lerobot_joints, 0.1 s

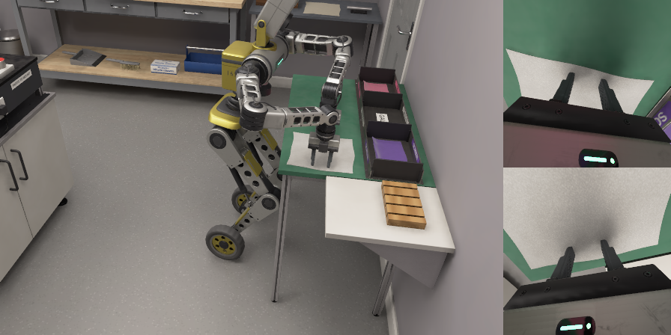R joints 95 70 -103 115 -92 82 -54, 387 -309 14, 0 0 -100, 99 16 0, 49. L joints 99 -7 -106 87 100 -74 10, 354 -111 14, 0 0 -100, 99 16 0, 46. Torso joints 305. Base. Camera 590 -1752 1002, -26 77 -58, 94 34 4
{"right_j1.pos": 95.1, "right_j2.pos": 69.8, "right_j3.pos": -103.2, "right_j4.pos": 114.5, "right_j5.pos": -91.9, "right_j6.pos": 81.6, "right_j7.pos": -54.4, "right_grip.pos": 45, "left_j1.pos": 98.7, "left_j2.pos": -6.8, "left_j3.pos": -105.5, "left_j4.pos": 87.0, "left_j5.pos": 99.8, "left_j6.pos": -74.0, "left_j7.pos": 10.2, "left_grip.pos": 42, "t1.pos": 305.0, "forward.pos": 0.0, "left.pos": 0.0, "turn_left.pos": 0.0}

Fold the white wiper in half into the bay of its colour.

{"right_j1.pos": 94.9, "right_j2.pos": 69.8, "right_j3.pos": -103.3, "right_j4.pos": 114.6, "right_j5.pos": -92.1, "right_j6.pos": 81.3, "right_j7.pos": -54.2, "right_grip.pos": 40, "left_j1.pos": 98.4, "left_j2.pos": -6.7, "left_j3.pos": -105.8, "left_j4.pos": 87.1, "left_j5.pos": 99.5, "left_j6.pos": -73.7, "left_j7.pos": 10.3, "left_grip.pos": 37, "t1.pos": 304.6, "forward.pos": -0.1, "left.pos": 0.0, "turn_left.pos": 0.0}
